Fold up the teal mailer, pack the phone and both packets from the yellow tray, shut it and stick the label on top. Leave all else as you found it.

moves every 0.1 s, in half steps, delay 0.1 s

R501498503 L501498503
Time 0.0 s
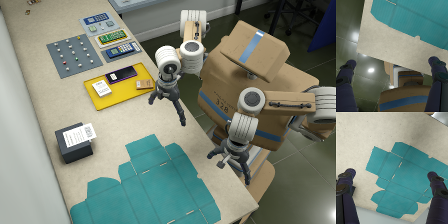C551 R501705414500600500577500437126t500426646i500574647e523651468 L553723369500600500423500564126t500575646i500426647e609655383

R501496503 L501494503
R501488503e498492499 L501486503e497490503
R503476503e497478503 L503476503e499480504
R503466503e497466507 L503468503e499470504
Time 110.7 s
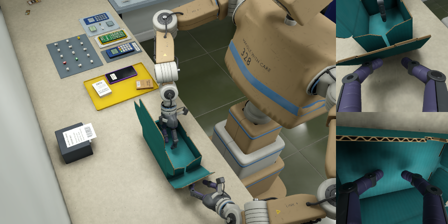C551 R504755415503593464548467419032t500476646i500524647e499670490 L530747368459552575590535525032t500525646i500476647e609679325

Rt500484503 L475482527478540580500i500499500e489510507
L472486530478538581500e483516511
L468492533476534581500e478520513
L466496534476532581500e469524518
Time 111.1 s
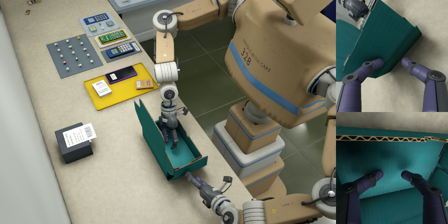C551 R504755415503593464548467419032t500476646i500524647e499670490 L524744373454539580557582493032t500525646i500476646e606682327

L462500537474530584500i500498501
L462502537473526582500
L471502532467518560500
L482498525452504525500
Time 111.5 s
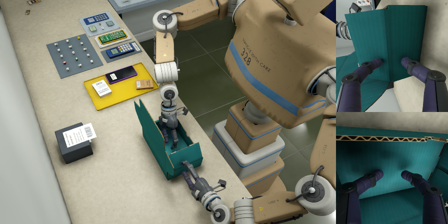C551 R504755415503593464548467419032t500476645i500524647e499670490 L516744380452529583501595468034t500525646i500474647e600686332

L494494521443490498500
Rt500485503 L499496519440486488500i500501500
L501498515453488489500
L501500509475494493500i500502500
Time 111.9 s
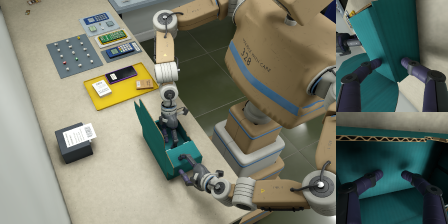C551 R504755415503593464548467419032t500476645i500524647e499670491 L515744383448556564506578437035t500525646i500474647e600675328

hold
Li500503500
R502514505
L501502509484494498500i500504499
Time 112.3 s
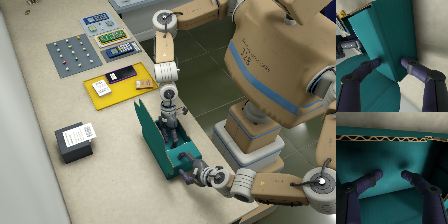C551 R504756415503593464548467419032t500476645i500524647e499670490 L515744383448561560509573433035t500525646i500473647e599672327

L498506516453482495500i500505499e463464512
L499510521432474493500e430452531
L497514518425470495500e400462560
L496518516426466498500i500504500e371470598
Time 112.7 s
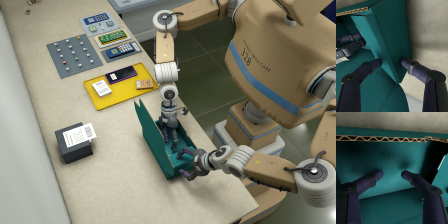C551 R504755415503593464548467419032t500476645i500524647e499670491 L515746385444578527521545413033t500525646i500475647e592666330

Rt500486504 L494522511430462497500
L492514510446468501500i500504500
L493500508473482503500
hold
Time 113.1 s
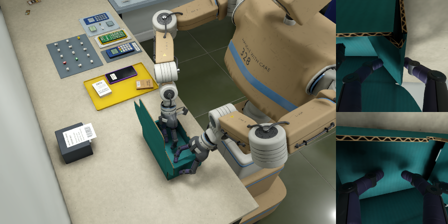C551 R504756415504593464548467419030t500478645i500524647e499670490 L513750387443580480541507409033t500526646i500477647e565663357

Rt500484504 Li500502499
Li500501499
Lt500498499
L502500501
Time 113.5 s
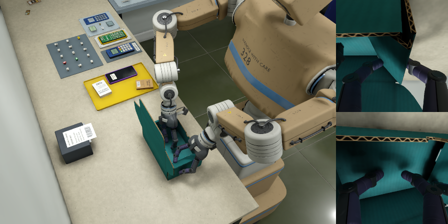C551 R504756415503593464548467419031t500477645i500524647e499670491 L513750386443580479542506409033t500526646i500477646e565663358

L503502499t500497499i500501500
Rt500484503
Lt500497500
Li500501500
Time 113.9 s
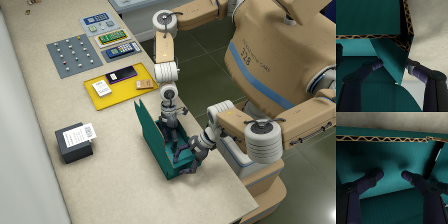C551 R504756415503593464548467419031t500477645i500524647e499670491 L513750386443580479542506409032t500525646i500476646e565663358

Li500501500
Rt500484504 Li500502500
L501500503497500501500t500495499i500507499
L499504502497498503500t500492498i500512497
L500506500497498503500t500491497i500513496
L503506499497498503500t500490497i500511496
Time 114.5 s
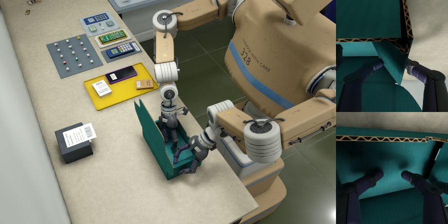C551 R504756415503593464548467419031t500477645i500524647e499670490 L513750386443579478542505410027t500523646i500479646e564664359

L505508498499500504500t500491498i500508498
L505510498498500506500t500492498
L506512496497500507500t500493498i500506499
L506514496495500507500i500507498
